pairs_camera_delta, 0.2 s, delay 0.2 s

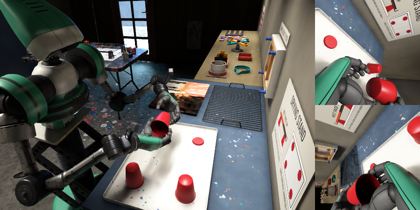R 11 81 777, 30 -52 80, 81 58 7, 62, tips 16 8 125, 21 86 126, 4 85 125, -12 81 122, -28 82 109. L 38 36 849, -30 52 -80, -81 -58 -6, 68, tips 15 -5 124, 21 -88 125, 4 -88 125, -12 -89 122, -28 -90 109. Base. Camera 1480, -5 -85 -52

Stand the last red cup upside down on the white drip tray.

R: position x=-1 y=+1 z=+0 grip=-15 thumb thumb_x=+0 thumb_y=+6 thumb_z=+0 index index_x=+0 index_y=-4 index_z=+0 middle middle_x=+1 middle_y=-3 middle_z=-1 ring ring_x=+0 ring_y=+0 ring_z=+0 | L: position x=-10 y=+15 z=-26 grip=-18 thumb thumb_x=+0 thumb_y=-10 thumb_z=+0 index index_x=+0 index_y=+11 index_z=+0 middle middle_x=+0 middle_y=+10 middle_z=+0 ring ring_x=+0 ring_y=+9 ring_z=+0 little little_x=+0 little_y=+12 little_z=+1 | base forward=+0 left=+0 turn_left=+0.0
